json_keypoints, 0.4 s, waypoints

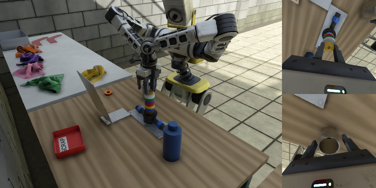R 275 -28 70, 0 0 -100, 52 -85 0, 83. L 412 143 179, 0 0 -100, -99 -12 0, 30. Base. Camera 965 749 644, -55 -66 -51, -76 65 -3
{"right": {"points": [274.9, -28.0, 189.9, 248.1, 15.8, 70.0, 301.6, -71.6, 69.9]}, "left": {"points": [412.1, 143.1, 299.0, 387.0, 139.6, 179.1, 437.0, 145.5, 179.0]}, "base": [0.0, 0.0, 0.000]}

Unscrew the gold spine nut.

{"right": {"points": [275.1, -27.5, 189.9, 248.3, 16.2, 69.9, 301.8, -71.2, 69.9]}, "left": {"points": [412.6, 143.9, 299.0, 382.2, 139.4, 179.1, 443.0, 147.4, 179.0]}, "base": [-0.2, -0.1, 0.000]}
